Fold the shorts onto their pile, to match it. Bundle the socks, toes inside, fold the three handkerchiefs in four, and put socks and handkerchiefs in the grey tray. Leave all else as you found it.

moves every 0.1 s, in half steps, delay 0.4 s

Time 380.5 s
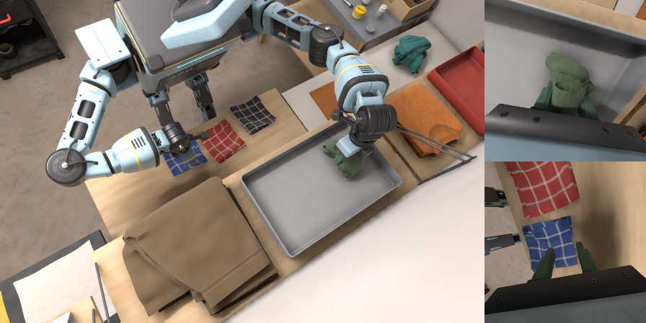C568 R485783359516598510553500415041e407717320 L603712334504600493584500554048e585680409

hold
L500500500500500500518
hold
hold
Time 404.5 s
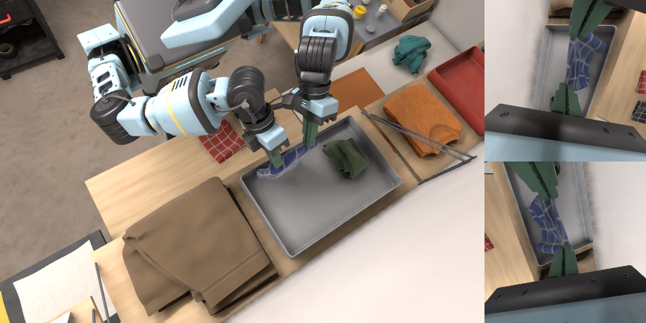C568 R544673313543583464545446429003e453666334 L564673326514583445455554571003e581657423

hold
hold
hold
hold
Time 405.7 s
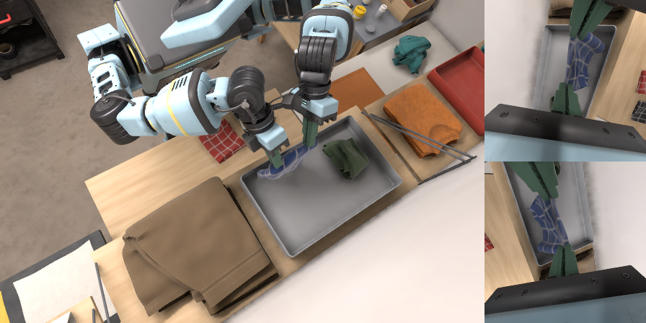C568 R544673313543583464545446429003e453666334 L564673326514583445455554571003e581657423

hold
hold
hold
hold
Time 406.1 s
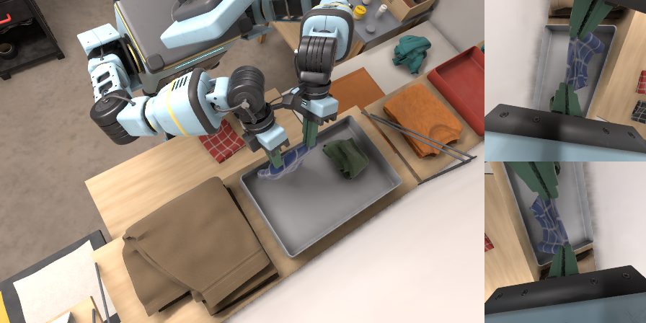C568 R544673313543583464545446429003e453666334 L564673326514583445455554571003e581657423

hold
hold
hold
hold
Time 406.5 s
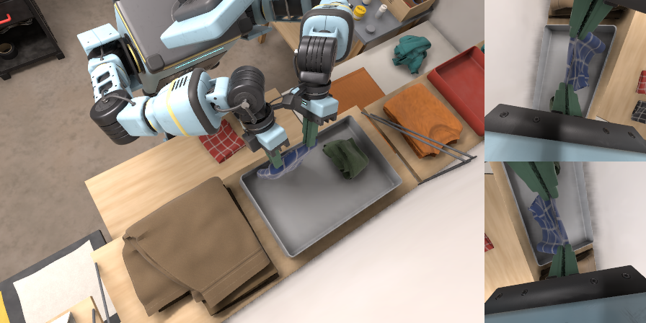C568 R544673313543583464545446429003e453666334 L564673326514583445455554571003e581657423

R500508500e496498499 L500510500
R500520500 L500520500
R502530497 L502530497
R505538492 L505536492
R511530479 L513530480
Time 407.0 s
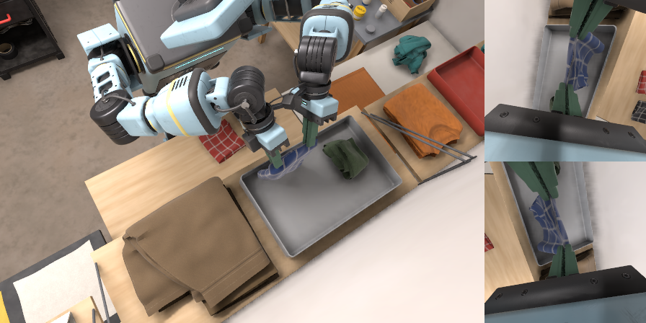C568 R544673313543583464545446429003e453666334 L564673326514583445455554571003e581657423

R518518469502500501500 L520518470502500501500
R522514467 L521514464503500502500
R523514465502500501500 L521514464
R520514465503500502500 L520516465502500501500
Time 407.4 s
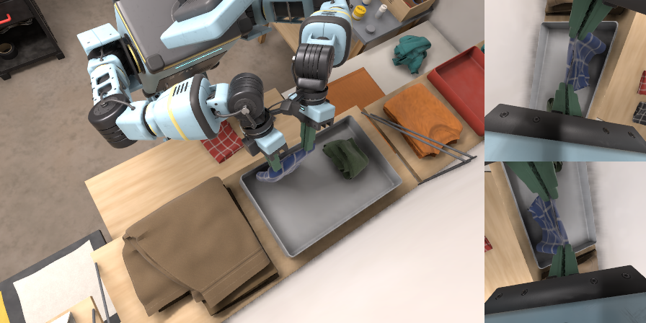C568 R544679313543583464545446429003e451668332 L565679325514583445455554571003e583660423

R521516468 L522514467502500501500
R522518467502500501500 L522518467503500502500
R522520467502500501500 L519520467
R518522469503500502500 L518524469502500501500
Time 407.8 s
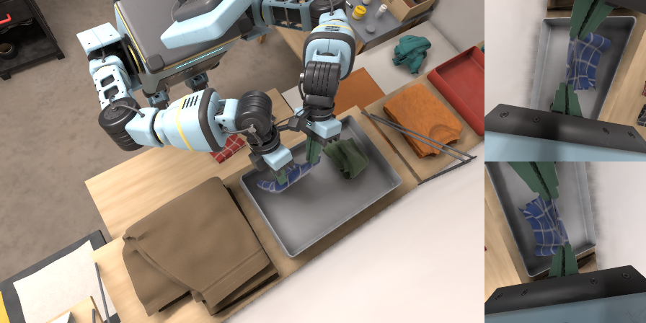C568 R549683305543584465545447428003e457671333 L569683318513584447454553572003e581663417

R517524470 L519524472502500501500
R518526473502500501500 L518528473503500502500
R518530473502500501500 L516530472
R516532475502500501500 L515532474502500501500
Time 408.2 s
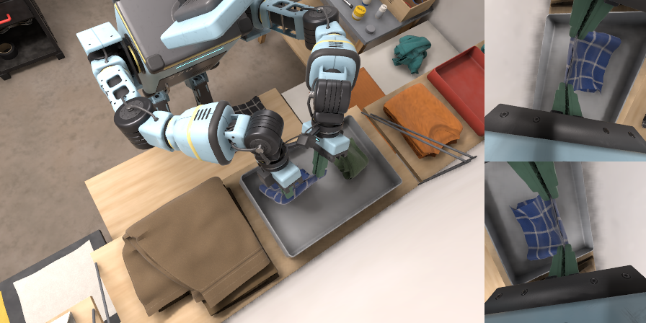C568 R554687298541585467546450427003e464673335 L574687311512585449454550573003e576667410

R514534478502500501500 L514534478502500501500
R512536482502500501500 L513538480502500501500
R512538482 L512538482502500501500
R511538483502500501500 L509538482
